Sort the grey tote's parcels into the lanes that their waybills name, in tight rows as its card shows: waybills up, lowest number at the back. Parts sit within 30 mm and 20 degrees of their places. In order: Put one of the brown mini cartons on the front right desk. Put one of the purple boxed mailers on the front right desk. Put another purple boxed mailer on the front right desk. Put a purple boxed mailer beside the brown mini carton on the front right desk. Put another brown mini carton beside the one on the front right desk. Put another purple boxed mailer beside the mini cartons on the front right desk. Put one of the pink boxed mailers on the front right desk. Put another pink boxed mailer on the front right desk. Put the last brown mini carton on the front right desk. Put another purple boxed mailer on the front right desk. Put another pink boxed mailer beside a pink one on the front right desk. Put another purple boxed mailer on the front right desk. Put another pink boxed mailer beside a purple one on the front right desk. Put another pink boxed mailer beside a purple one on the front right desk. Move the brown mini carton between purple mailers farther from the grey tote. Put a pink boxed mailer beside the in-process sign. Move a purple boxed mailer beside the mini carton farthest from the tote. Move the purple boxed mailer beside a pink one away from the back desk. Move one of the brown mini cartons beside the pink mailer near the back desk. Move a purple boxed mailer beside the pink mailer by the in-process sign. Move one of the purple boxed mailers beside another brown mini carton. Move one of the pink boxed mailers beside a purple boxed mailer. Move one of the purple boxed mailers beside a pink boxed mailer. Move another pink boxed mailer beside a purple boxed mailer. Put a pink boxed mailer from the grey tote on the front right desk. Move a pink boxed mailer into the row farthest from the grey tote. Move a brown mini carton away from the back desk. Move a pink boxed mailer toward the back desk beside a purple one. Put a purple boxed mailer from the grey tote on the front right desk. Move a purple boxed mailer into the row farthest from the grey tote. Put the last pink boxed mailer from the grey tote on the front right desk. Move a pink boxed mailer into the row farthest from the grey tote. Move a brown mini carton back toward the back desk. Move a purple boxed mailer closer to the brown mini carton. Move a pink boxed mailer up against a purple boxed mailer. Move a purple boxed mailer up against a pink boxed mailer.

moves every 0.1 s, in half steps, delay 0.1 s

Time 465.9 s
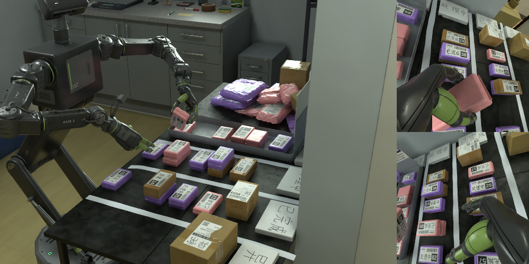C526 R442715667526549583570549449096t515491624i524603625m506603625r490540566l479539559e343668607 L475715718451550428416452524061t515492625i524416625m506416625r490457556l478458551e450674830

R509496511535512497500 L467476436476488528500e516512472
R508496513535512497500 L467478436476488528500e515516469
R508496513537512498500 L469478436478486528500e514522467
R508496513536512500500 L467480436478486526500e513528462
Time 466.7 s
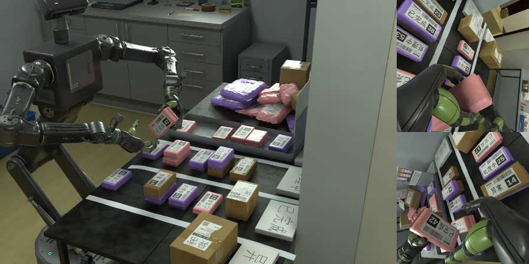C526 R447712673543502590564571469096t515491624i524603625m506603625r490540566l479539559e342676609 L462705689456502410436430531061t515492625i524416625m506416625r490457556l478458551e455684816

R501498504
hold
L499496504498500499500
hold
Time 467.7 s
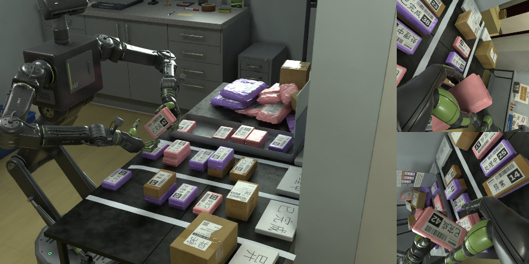C526 R447712673543500590564571470096t515491624i524603625m506603625r490540566l479539559e342677609 L462705688457500410436429531061t515492625i524416625m506416625r490457556l478458551e455686814

hold
R509504522497502501500t500506500i500497500m500495500
R517510542495502502500i500497500
R523508557496500501500t500506500i500498500m500495500e545526511
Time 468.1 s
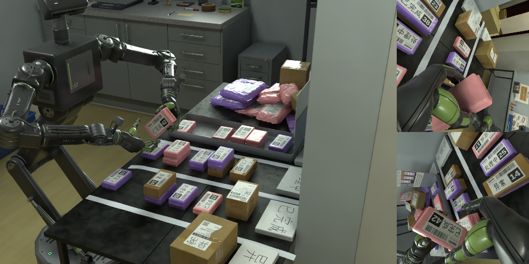C526 R448713676544501590563571468091t515494624i524599626m506601625r490540566l479539559e347675609 L462705688457500410436429531061t515492625i524416625m506416625r490457556l478458551e455686814

R526508560496500501500t500505500i500502499m500495500e538556519 Lt504465493
R524506553497502501500t500506500m500495500
R521500543t500506500i500507498m500495500
R513498530t500506500i500509498m500495500
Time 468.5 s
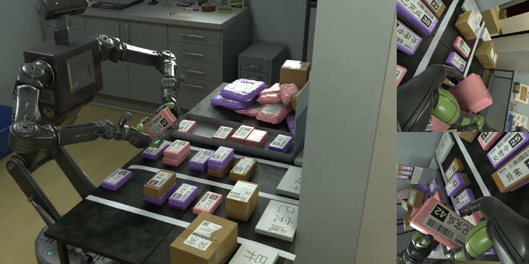C526 R454715688544504590563570466078t515502624i523596627m506594625r490540566l479539559e354686613 L462705688457500410436429531061t516492625i524416625m506416625r490457556l478458551e455686814

Rt500506500m500495500
Rt500506500m500495500
Rt500501500m500495500
Rm500495500 Lt502466493
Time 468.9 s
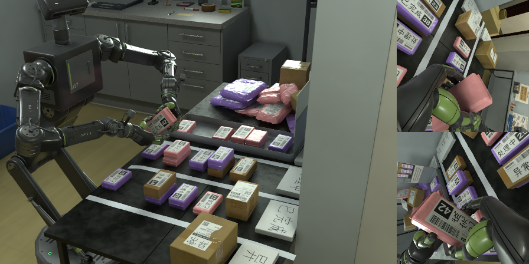C526 R455715690544504590562570466075t515506624i524604625m506588625r490540566l479539559e355687614 L462705688457500410436429531061t516492624i524416625m506416625r490457556l478458551e455686814

Rt500499500m500495500
Rm500495500
Rt500503500i500497501m500499500
Rt501517500i500491503m500494499r500500498l500501499
Rt501530497i499485503m500489497r500500497l501500497
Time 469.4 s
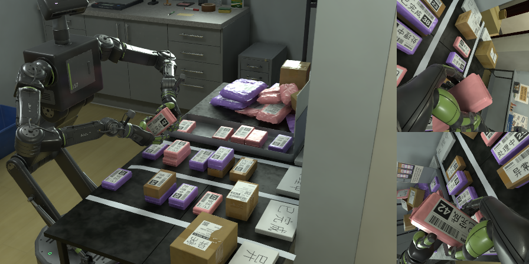C526 R455715690544504589562570466072t515506624i524601626m506584625r490540566l479539559e355687614 L462705688457500410436429531061t516492624i524416625m506416625r490457556l478458551e455686814

Rt502536495i499483503m500484497
Rt502532494m500482496r500500497l501500497
Rt503532494i500492500m499478495r500500497 Lt502470495i499516498m500517497
Rl500500498 L497496503t501486499i499507500m500508499
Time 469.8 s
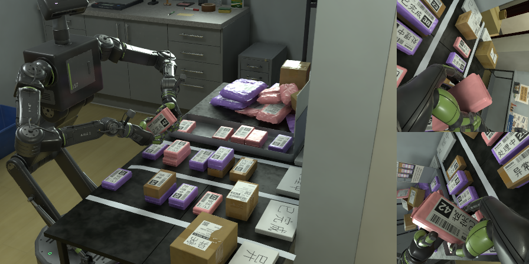C526 R455714690544503590563570466062t515510624i523588628m507586625r490540562l479539556e355687614 L462705688457500410436429531061t515492624i524416625m506415625r490457556l478458551e455686814

Rr500500497l500500498 L498496506t500501500i500499500m500499500
Ri500495500l500500498 Lt500503500i500498500m500498500
Lt500505500i500496500m500496500
Rr500501497l500501498 L504498514t500513500i500488500m500489500r500501502l500501501
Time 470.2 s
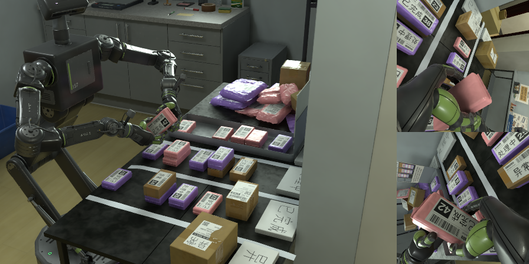C526 R455715690544504590563570466062t515510625i523587628m506586625r490540559l479539553e355687614 L462705689457500410436429531067t515494624i524412625m506412625r490457556l478458551e455686815

L512498532t500512500i500486500m500485500r500502506l501503503
R494498492 L522498552t500508500i500489499m500487499r500502504l501503504
R488496481 L528498567t500501500i500500499m500498500r500503504l501502506
R480500478491496501500t499531494i500493500r499501499l500501499 L534498567507504492500i500504500m500504500r500502504
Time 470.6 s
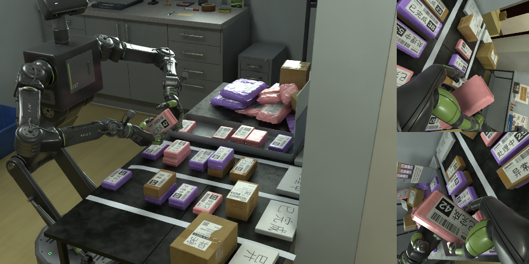C526 R455715688545504589562570466061t517511625i523588628m506586625r490541557l479540552e353686613 L466705697457500410436429531094t515506624i524398625m507397625r490459560l479461554e452681823

R475504485482492502500 L537500557517508482500
R473510486474488502500 L537500551521512476500l500500502
R471514486470486502500 L538500549522512472500r500500502
R469514487468486502500 L540500550522512472500l500500502
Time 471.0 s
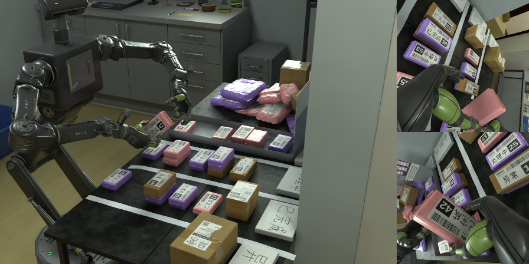C526 R449717684539517591564566460061t516511625i523588627m506586625r490542556l478541551e351679610 L474706709452516414429435527088t515505624i524402625m507402625r490461564l479461558e450677829

R469516487465486503500 L539500552524512474500r500499501e498474512
R469516487465486503500 L537500551524512474500r500499501
R469514487468486502500 L535500550522512472500
R467516486467486503500e496478494 L537500551522512472500
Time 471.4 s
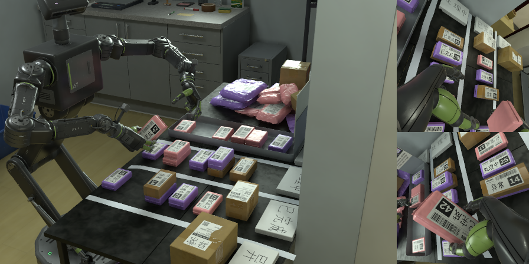C526 R442723681527543586568555451061t516511625i523588627m506586625r490542556l478541551e349675609 L484708722451543424418448523088t515505624i524402625m507402625r490460566l478461560e449672832

R469514487465486503500e499478496 L538500549524512474500
R469516487465486503500 L536502548524512474500
R468518489467486503500 L536502548522512474500
R468518489467486503500t499531494r500501500l500501500 L535504550522512472500
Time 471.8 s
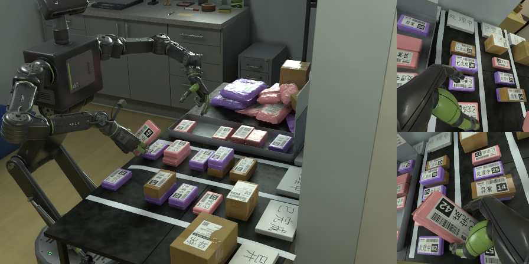C526 R435727677518564575572543446061t516511625i523588627m506586625r490542556l478541551e348671608 L492710733455564438411460524088t515505624i524402625m507402625r490460566l478461560e448669833

R468520489468486502500 L535506550522512472500
R468522489468486502500 L534508550524510474500
R468522489467486503500 L534510548524510474500
R468522489465486503500 L534512548522512474500
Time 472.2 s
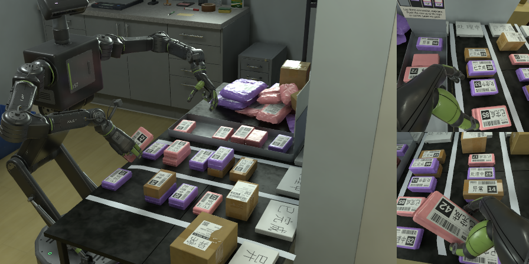C526 R429732674511579560577532445061t515511624i523588627m506586625r490543556l478542551e348671608 L500712743463580452407473525088t515505624i524402625m507402625r490460566l478461560e447668835

R468522489465486503500 L534512548522512474500
R467524491467486503500e514500503 L534514550522512472500
R467524491467484503500e514502503 L534512550524512472500
R467524491467486503500e518504504 L534514550524512474500
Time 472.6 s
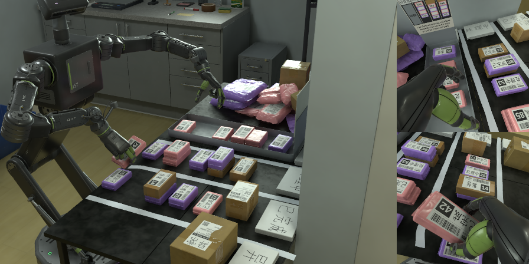C526 R422738671503592539582520447061t515511624i523588627m506586625r490543556l478542551e350671609 L508716755477592469406487531088t515505624i524402625m507402625r490460566l478461560e446667836

R466526488467486503500 L534514548522512474500
R468524489467486503500 L534514548522510472500
R467526491467486503500 L532514547522510472500
R471528492472488501500 L527512543521510476500
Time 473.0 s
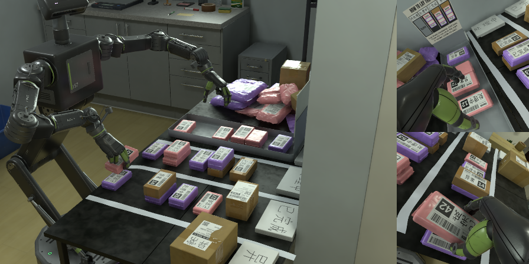C526 R414744668498599512588508453061t515511624i523588627m506586625r490543556l478542551e354674610 L518720767497599489408502539088t515505624i524402625m507402625r490460566l478461560e444667838

R479532493478490501500 L524510536517510481500e493494508
R487524495487494502500 L514506522511506487500
hold
L497498501
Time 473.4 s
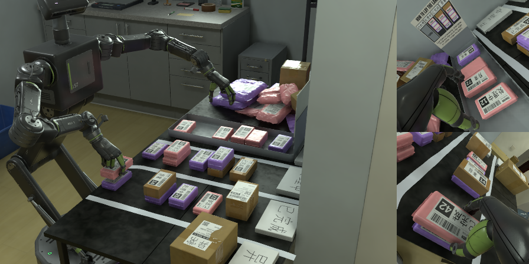C526 R411749666497600501590504457061t515511624i523588627m506586625r490543556l478542551e355677611 L522722773506600497410507543088t515505624i524402625m507402625r490460566l478461560e443666839

hold
hold
Rt499531494
R498498499
R499498497 L497496497
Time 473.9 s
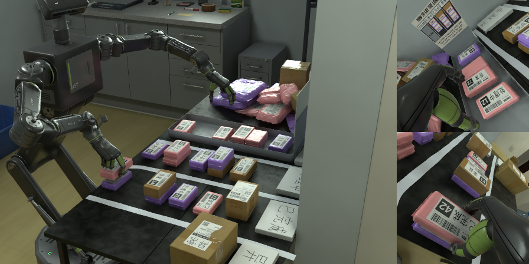C526 R411749666497600501590504457061t514511624i523588627m506587625r490543556l478542551e355677611 L522722773506600497410507543088t515505624i524402625m507402625r490460566l478461560e443666839

hold
hold
hold
R496514501
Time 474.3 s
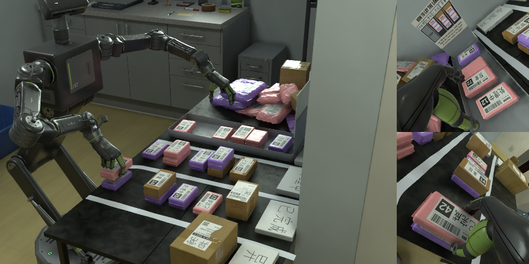C526 R411749666497600501590504457061t514511624i523588627m506587625r490543556l478542551e355677611 L522722773506600497410507543088t515505624i524402625m507402625r490460566l478461560e443666839

R496530501
R497534501
R498530499e505512504
R496518499e505506504
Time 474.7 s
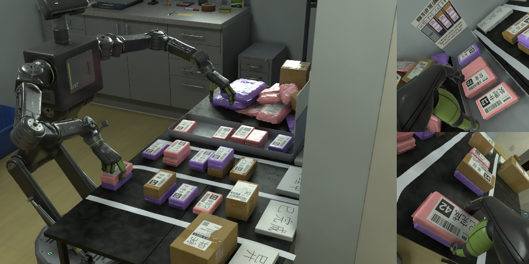C526 R411755666497600501590503457061t514511624i523587627m505586625r490543556l478542551e356680612 L522722773506600497410507543088t515505624i524402625m507402625r490460566l478461560e443666839

hold
hold
hold
R496506499t500516498i500497500m501488498 L476506502500498500500t500497501i500502501m500501500
R496500499t500501500i500501500m500499500 L451518508t500491501i500505501m500504500r500500498l501499498
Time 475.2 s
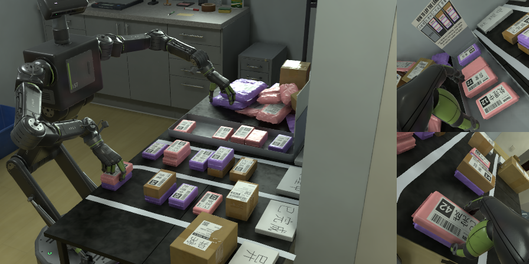C526 R411755666497600501590503457062t514510624i523588627m506586625r490543556l478542551e356680612 L520723773506600497410507543087t515504625i524402626m507402625r490460566l478461560e443666840

Rt500498500i500502500m500502500 L430528514500496500500t500496500i500502500m500501500r499500500l500500499
R494496498t500496500i500503501m499504500 L418534516500496500500t500491501i499504500m500504500r500500498l500500498
R494474500t500486499i500508499m500509500r500499502l500499501 L412538516500496500500t500504499i500498499m500499500r500500501l500500501
R498448499t501487500i501511498m500509500r500499504l501498505 L412542516500496500500
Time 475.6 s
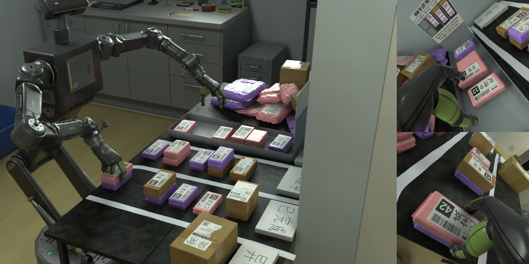C526 R411753666497600502590504457073t514504624i523593628m505591625r490542556l478542551e355679611 L504730776507600497409507540076t515497625i523406626m506405625r490460564l478461558e434665848

R508428494499500497500t501492500i501510497m501505500l500499503e499462491 L414544517500496500500m500499500
R521418488t501499500i501507498r500499506l501498505e505452493 L416546516500496500500
R539420480498500495500i500503498r500499505l501499504e505452493 L418548516501496503500
R554428472496500492500t500501500i500501498r500499505e506458496 L421548515501496503500
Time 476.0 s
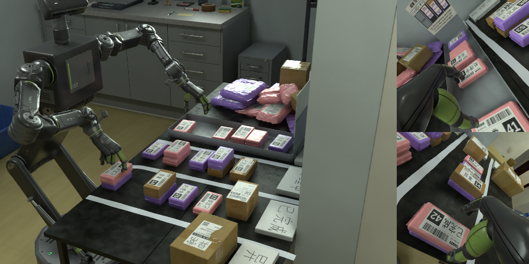C526 R416737664499600500590501457085t515497624i523597627m506597625r490541563l479539557e355670609 L486740780507600498407507537083t515502624i524404625m506404625r490460566l479461560e427662852

R562436468496500492500i501502498r500500502e508462496 L441548511
R561440470496500492500r500500502l500500502e513466500 L464546507500498500500
R553448474496500492500i500498499r500500501 L485530501
R541458478498500493500i500497500l500500501 L496510501
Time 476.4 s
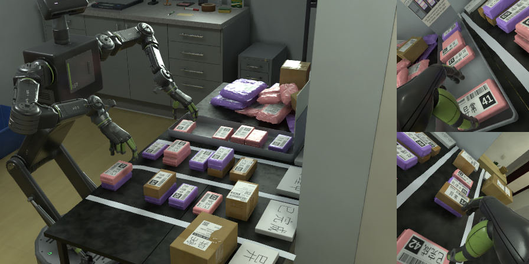C526 R429725658504600498590495457085t515497624i524598625m506597625r490540566l479539560e358663609 L477749782506600498407507535083t515502624i524404625m506404625r490460566l479461560e426663853

R522476486
R506490496499500497500
L498496499
hold
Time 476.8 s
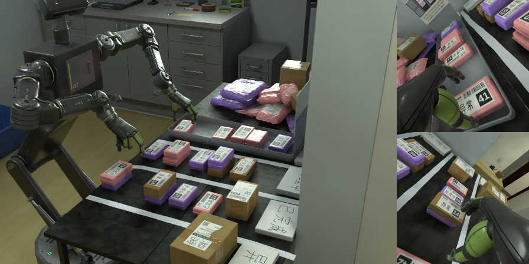C526 R433722656506600497590493457084t515497624i524596625m506597625r490540566l479539560e358661609 L477750782506600498407507535083t515502624i524404625m506404625r490460566l479461560e426663853

R496500499
hold
L498488499
L498474499
L498472499
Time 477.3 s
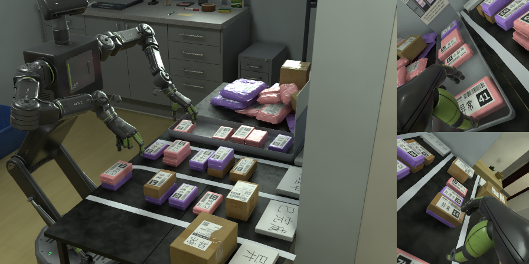C526 R433722656506600497590493457084t515497624i524596625m506597625r490540566l479539560e358661609 L477747782506600498407507535083t515502624i524404625m506404625r490460566l479461560e426662853

hold
L498494499
hold
hold
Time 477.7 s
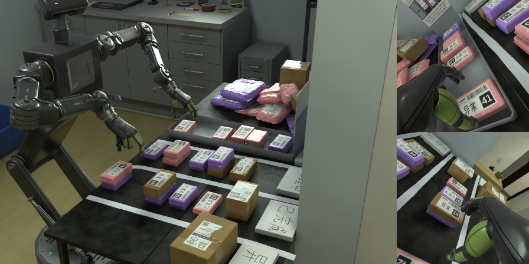C526 R432722656506600497590493457084t515497624i524596625m506597625r490540566l479539560e358661609 L477746782506600498407507535083t515502624i524404625m506404625r490460566l479461560e425662854

B504499499
B514495495
B528491490
B539487485
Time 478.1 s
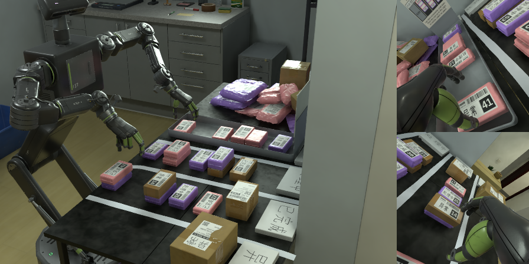C526 R434721652507600496589492455084t515497624i524596625m506597625r490540566l479539560e360661605 L481745777507600497407507537083t515502624i524404625m506404625r490460566l479461560e431662848

B545485483
B546484483
B540486486
B528491490
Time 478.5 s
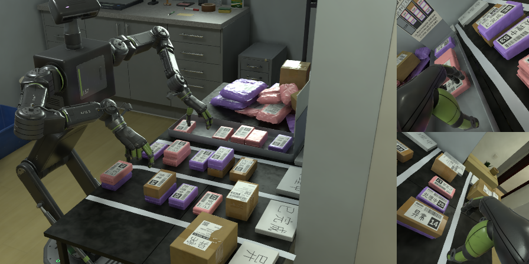C526 R446722631506600497587493451084t515497624i524596625m506597625r490540566l479539560e367661590 L499746754506600498409506541083t515502624i524404625m506404625r490460566l479461560e450662830

B513496495
hold
hold
hold
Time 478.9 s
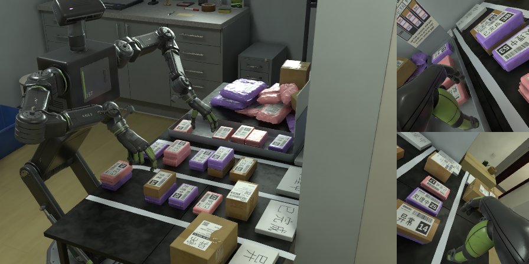C526 R446721629507600496586492450084t515497624i524596625m506597625r490540566l479539560e368661588 L500745752506600497409507542083t515502624i524404625m506404625r490460566l479461560e453661827

hold
hold
hold
hold
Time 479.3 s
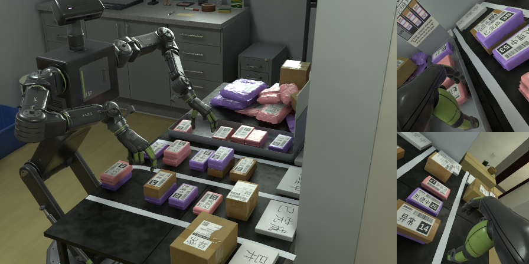C526 R447722629506600497586493450084t515497624i524596625m506597625r490540566l479539560e369661588 L501746751506600497410507542083t515502624i524404625m506404625r490460566l479461560e454662827

hold
hold
L528496499
L560492498
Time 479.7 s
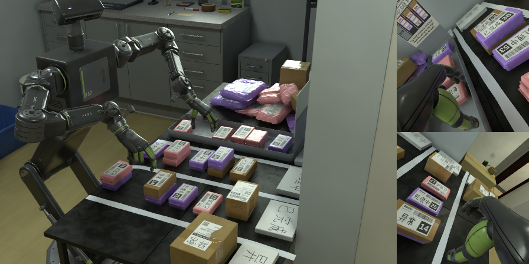C526 R446722629506600496586493450084t515497624i524596625m506597625r490540566l479539560e369661588 L503745751506600497409507542083t515502624i524404625m506404625r490460566l479461560e454662826

L584488495
L596488497
L604490498
L606492499
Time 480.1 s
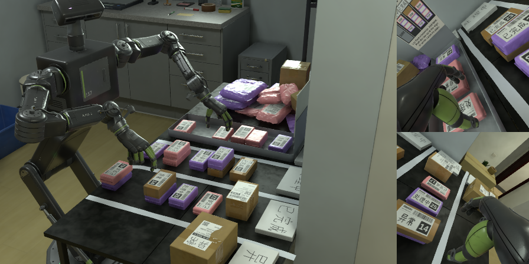C526 R447722629506600496586493450084t515497624i524596625m506597625r490540566l479539560e369661588 L523744751506600497410506542083t515502624i524404625m506404625r490460566l479461560e460666822

L605492496
L605494496
L604500498
L600502499e546520440
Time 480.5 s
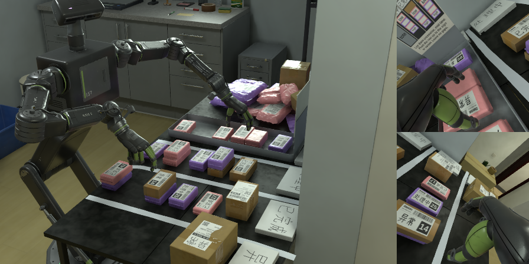C526 R447722629506600496587493450084t515497624i524596625m506597625r490540566l479539560e369661588 L547744750505600497410506542083t515502624i524404625m506404625r490460566l479461560e469672812

L587502498e542516440
L568502498e533512448
L536502500
L510498501
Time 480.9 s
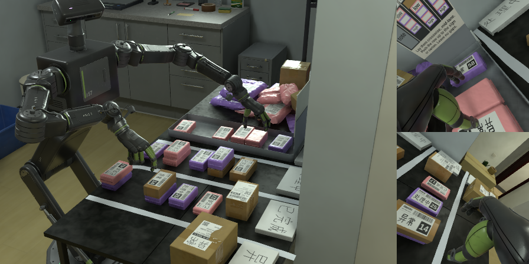C526 R447722629506600496587493450084t515497624i524596625m506597625r490540566l479539560e369661588 L562745750506600497410506543083t515502624i524404625m506404625r490460566l479461560e476674801

hold
hold
L511518493
L521538488500502500500
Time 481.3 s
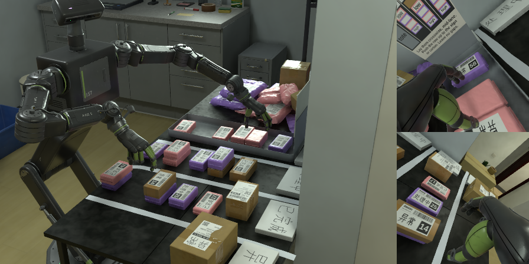C526 R447722629506600496586493450084t515497624i524596625m506597625r490540566l479539560e369661588 L563746750506600497410507542083t515502624i524404625m506404625r490460566l479461560e477675800

L517544489
L505536498
L503520499
L500518500
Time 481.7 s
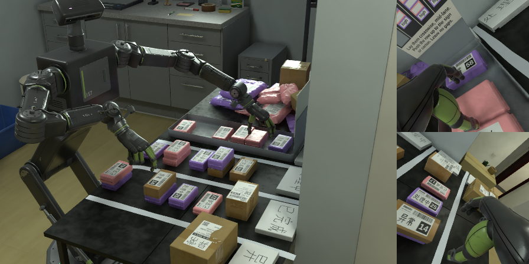C526 R446722629506600497586493450084t515497624i524596625m506597625r490540566l479539560e369661588 L566752748506600497410506543086t515505624i524404625m506404625r490460566l479461560e479679794

L508518496t500497501
L515518494
L517516493t500493502
L517514493t501488502
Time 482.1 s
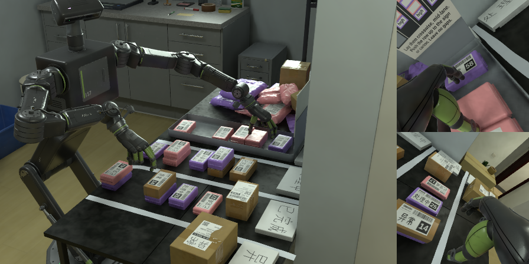C526 R446722629506600497586493450084t515497624i524596625m506597625r490540566l479539560e369661588 L569753746504600498410505543095t515513622i524404625m506404625r490460566l479461560e481681789

L515512493t500485503
L510508495t501482503
L504492501t501482503
L497472508t501482502
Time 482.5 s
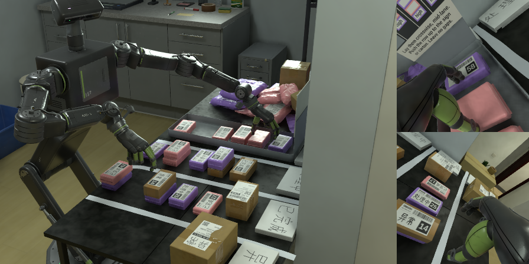C526 R447722629506600497587493450084t515497624i524596625m506597625r490540566l479539560e369662588 L571751746505600498410505543080t515499625i524404625m506404625r490460566l479461560e482681787

L487458519t501487501
L478454528t500502500
L480470521t500508499
Lt499510499
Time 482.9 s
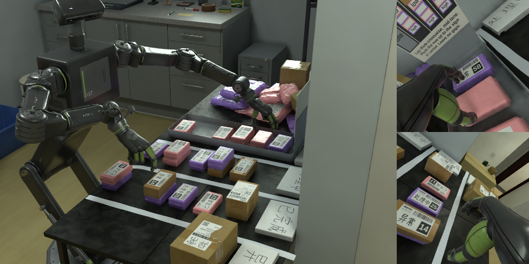C526 R446722629506600496586493450084t515497624i524596625m506597625r490540566l479539560e369661588 L568745750506600497410507543079t515498625i524404625m506404625r490460566l479461560e479677796

L498496499
Lt500503500
L497498497t500499500i500501500
L489508482t500492501i500504501m500503500l500500499
